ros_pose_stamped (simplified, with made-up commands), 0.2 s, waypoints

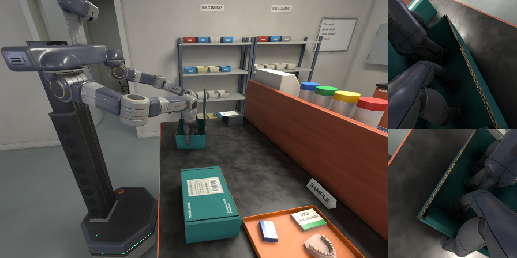R 509 -39 858, -1 -34 -94, 2 94 -34, 38, tips 15 20 124, 24 73 126, 7 73 126, -10 41 66, -21 39 60. L 511 104 836, 0 -1 -100, -10 100 -1, 27, tips 15 -28 123, 23 -70 124, 6 -70 125, -10 -40 65, -21 -39 58. Base. Camera 568 -870 1337, -3 90 -44, 100 2 -2
right_pose: {position: {x: 0.5090, y: -0.0391, z: 0.8576}, orientation: {x: -0.011, y: -0.985, z: 0.173, w: 0.005}}
right_gripper: {position: 0.0379}
right_thumb: {thumb_x: 0.0152, thumb_y: 0.0199, thumb_z: 0.1240}
right_index: {index_x: 0.0239, index_y: 0.0729, index_z: 0.1259}
right_middle: {middle_x: 0.0070, middle_y: 0.0727, middle_z: 0.1255}
right_ring: {ring_x: -0.0096, ring_y: 0.0405, ring_z: 0.0655}
right_little: {little_x: -0.0214, little_y: 0.0391, little_z: 0.0595}
left_pose: {position: {x: 0.5108, y: 0.1038, z: 0.8363}, orientation: {x: -0.049, y: 0.999, z: -0.005, w: 0.001}}
left_gripper: {position: 0.0271}
left_thumb: {thumb_x: 0.0151, thumb_y: -0.0277, thumb_z: 0.1227}
left_index: {index_x: 0.0232, index_y: -0.0701, index_z: 0.1244}
left_middle: {middle_x: 0.0058, middle_y: -0.0696, middle_z: 0.1245}
left_ring: {ring_x: -0.0095, ring_y: -0.0403, ring_z: 0.0647}
left_little: {little_x: -0.0212, little_y: -0.0393, little_z: 0.0582}
base: {forward: 0.0000, left: 0.0000, turn_left: 0.000}

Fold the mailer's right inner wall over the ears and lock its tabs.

right_pose: {position: {x: 0.5102, y: -0.0385, z: 0.8553}, orientation: {x: -0.011, y: -0.985, z: 0.172, w: 0.005}}
right_gripper: {position: 0.0362}
right_thumb: {thumb_x: 0.0155, thumb_y: 0.0215, thumb_z: 0.1240}
right_index: {index_x: 0.0240, index_y: 0.0726, index_z: 0.1258}
right_middle: {middle_x: 0.0070, middle_y: 0.0722, middle_z: 0.1256}
right_ring: {ring_x: -0.0096, ring_y: 0.0406, ring_z: 0.0654}
right_little: {little_x: -0.0212, little_y: 0.0393, little_z: 0.0589}
left_pose: {position: {x: 0.5093, y: 0.1069, z: 0.8228}, orientation: {x: -0.047, y: 0.999, z: 0.002, w: -0.001}}
left_gripper: {position: 0.0311}
left_thumb: {thumb_x: 0.0151, thumb_y: -0.0244, thumb_z: 0.1240}
left_index: {index_x: 0.0233, index_y: -0.0701, index_z: 0.1251}
left_middle: {middle_x: 0.0058, middle_y: -0.0702, middle_z: 0.1251}
left_ring: {ring_x: -0.0096, ring_y: -0.0400, ring_z: 0.0640}
left_little: {little_x: -0.0212, little_y: -0.0393, little_z: 0.0581}
base: {forward: 0.0000, left: -0.0001, turn_left: 0.000}
